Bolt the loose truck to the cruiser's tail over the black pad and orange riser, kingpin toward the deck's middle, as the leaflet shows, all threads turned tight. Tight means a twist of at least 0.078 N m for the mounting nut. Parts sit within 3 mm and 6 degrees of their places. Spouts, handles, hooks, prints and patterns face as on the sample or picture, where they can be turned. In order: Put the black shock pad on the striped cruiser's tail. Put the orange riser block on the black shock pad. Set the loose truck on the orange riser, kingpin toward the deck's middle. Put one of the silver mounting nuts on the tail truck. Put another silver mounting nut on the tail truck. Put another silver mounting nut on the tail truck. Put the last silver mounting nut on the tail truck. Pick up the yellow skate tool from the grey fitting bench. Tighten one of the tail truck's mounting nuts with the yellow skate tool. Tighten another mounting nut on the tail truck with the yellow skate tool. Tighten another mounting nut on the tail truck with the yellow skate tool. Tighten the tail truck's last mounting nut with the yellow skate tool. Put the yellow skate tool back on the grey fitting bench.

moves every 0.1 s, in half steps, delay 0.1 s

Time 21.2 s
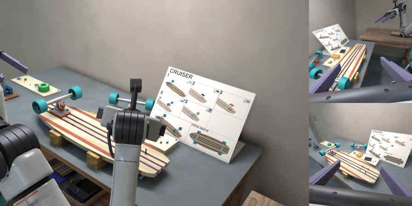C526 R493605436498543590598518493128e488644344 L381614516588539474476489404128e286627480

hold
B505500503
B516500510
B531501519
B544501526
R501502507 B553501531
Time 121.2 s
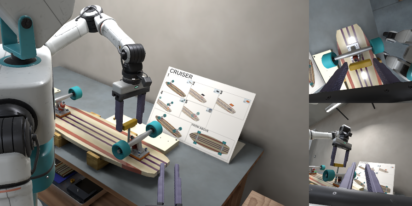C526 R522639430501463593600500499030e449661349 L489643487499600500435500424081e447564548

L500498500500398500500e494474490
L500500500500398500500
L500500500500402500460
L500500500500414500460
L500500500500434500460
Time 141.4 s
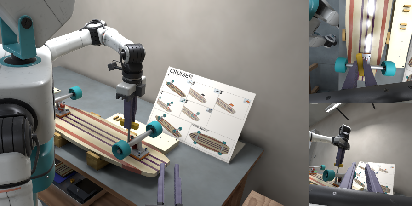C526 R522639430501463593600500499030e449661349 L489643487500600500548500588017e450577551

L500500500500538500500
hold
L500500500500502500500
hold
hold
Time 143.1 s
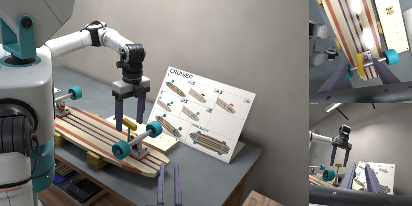C526 R522639430501463593600500499030e449661349 L489643487500600500574500568081e450578551

L500500500500444500500
L500500500500418500500e497482497
L500500500500400500500
L499500499500394500500
L500500500500392500500
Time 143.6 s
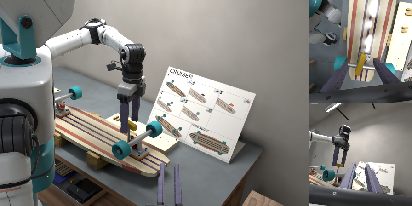C526 R522639430501463593600500499030e449661349 L489643487500600500524500597081e449576551

L500500500500392500500
L500500500500392500500e496482498
L500500500500392500500
L500500500500392500500
L500500500500392500500e495482497
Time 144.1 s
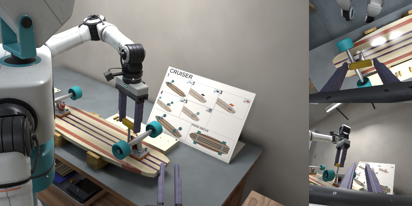C526 R522639430501463593600500499030e449661349 L489643487500600500430500572081e449572550

L500500500500392500500
L500500500500392500500
L500500500500392500500
L500500500500392500500e495478497
L500500500499392499500
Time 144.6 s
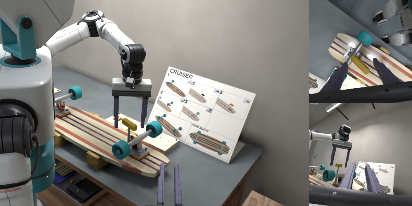C526 R522639430501463593600500499030e449661349 L489643487499600500402499478081e448568549

L500500500500392500500
L500500500500392500500
L500500500500392500500e494474490
L499500499500392500500
L500498500500392500500
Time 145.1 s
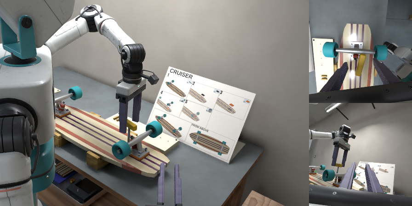C526 R522639430501463593600500499030e449661349 L489643487500600500467499406081e446562548

L500498500500392500500
L500500500500392500500
L500500500501392501500e494470484
L500500500501392501500
L500500500500392500500
